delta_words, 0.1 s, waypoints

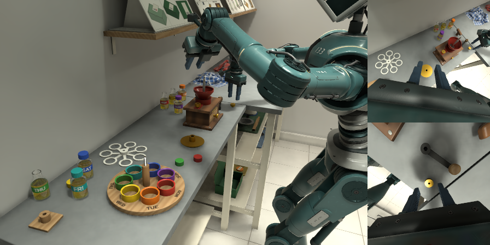R 266 489 1403, 0 100 0, -57 0 82, 46. L 35 222 956, -25 75 61, 92 0 38, 31. Base. Camera 547, 0 42 91, 100 -1 0

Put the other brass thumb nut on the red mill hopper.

R down 10 L away 1 tipaway 0 B500500500
